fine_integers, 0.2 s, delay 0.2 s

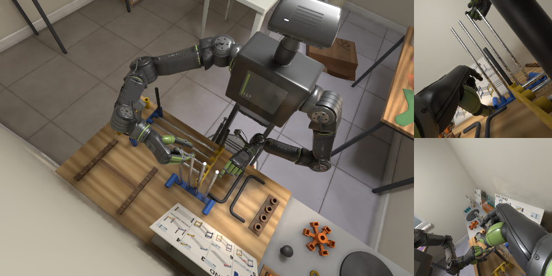R 446 -82 416, -64 68 -36, 71 70 4, 7, tips 15 31 124, 17 62 125, 7 43 74, -10 40 66, -22 39 59. L 337 41 122, 76 -13 -64, -63 11 -77, 50, tips 15 -3 124, 15 -91 125, 7 -44 74, -10 -41 66, -21 -39 59. Base. Camera 682 55 1037, -43 -17 -89, -55 83 11
44586,-8186,41561,-7385,-18364,-5622,663,1524,3092,12446,1686,6168,12516,652,4341,7415,-976,4023,6565,-2153,3883,5904,33740,4109,12242,-15653,18693,-8706,4963,1493,-266,12436,1486,-9107,12534,664,-4352,7378,-969,-4062,6582,-2136,-3869,5946,0,0,0

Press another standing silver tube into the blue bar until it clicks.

44932,-8114,42812,-7633,-18401,-5186,955,1536,3116,12446,1037,6665,12618,659,4347,7417,-980,4039,6568,-2133,3882,5906,34033,4040,12131,-15665,18713,-8677,4939,1565,-252,12438,1558,-9124,12537,666,-4362,7341,-972,-4067,6538,-2063,-3927,5974,1,4,2
